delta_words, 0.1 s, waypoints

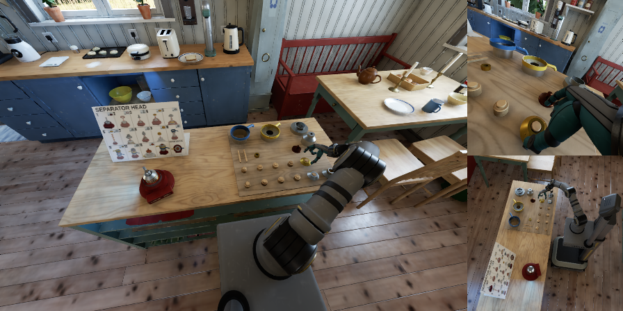R 401 659 506, -42 90 -7, -17 -1 98, 44, tips 13 0 104, 13 78 105, 5 36 62. Base. Head -8 52. Camera 725, 0 79 62, 100 0 0

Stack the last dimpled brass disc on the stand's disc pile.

R right 18 down 2 away 3 cw 1 close 1t500499500i500500500m500500499 B500500500
